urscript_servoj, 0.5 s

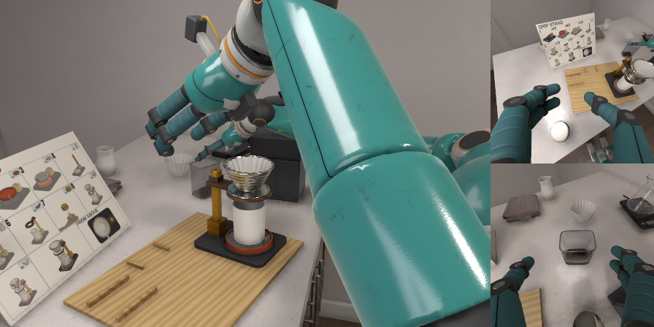R joints 72 49 -33 78 -149 81 -40, 717 -337 164, 72 -27 -64, -35 -94 0, 116, tips 0 -67 145, 12 66 147, -12 66 146. L joints 115 101 -53 114 -72 81 -61, 422 283 424, 70 -24 -67, -35 -94 -2, 35, tips 0 27 145, 12 -26 147, -12 -26 146. Torso joints 476. Base. Camera 133 716 579, 40 -85 -35, -91 -42 -1
servoj([1.2549, 0.8561, -0.5726, 1.3635, -2.6059, 1.4067, -0.7056]) # right
rq_move(21) # right
set_thumb([0.000, -0.067, 0.145]) # right
set_index([0.012, 0.066, 0.147]) # right
set_middle([-0.012, 0.066, 0.146]) # right
servoj([2.0042, 1.7673, -0.9329, 1.9975, -1.2646, 1.4105, -1.0705]) # left
rq_move(183) # left
set_thumb([0.000, 0.027, 0.145]) # left
set_index([0.012, -0.026, 0.147]) # left
set_middle([-0.012, -0.026, 0.146]) # left
set_torso([0.476])
set_base([0.000, 0.000, 0.0000])

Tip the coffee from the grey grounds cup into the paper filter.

servoj([1.2278, 0.8440, -0.5874, 1.2904, -2.6185, 1.3173, -0.7193]) # right
set_base([0.000, 0.000, -0.0001])
